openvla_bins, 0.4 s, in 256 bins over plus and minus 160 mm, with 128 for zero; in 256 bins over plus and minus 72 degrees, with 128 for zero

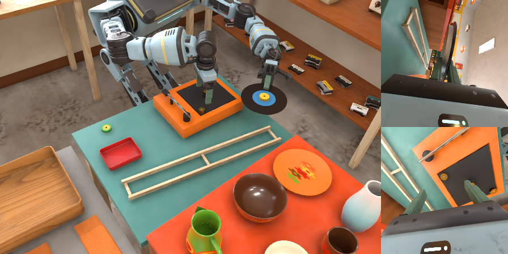R 49 -132 1339, -3 69 72, -31 -69 65, 93. L 297 -149 1401, -27 69 -67, 3 -69 -73, 13. Camera 1030, 3 -69 -72

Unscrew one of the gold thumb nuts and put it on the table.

125 165 165 128 126 126 92 128 128 128 128 128 128 0
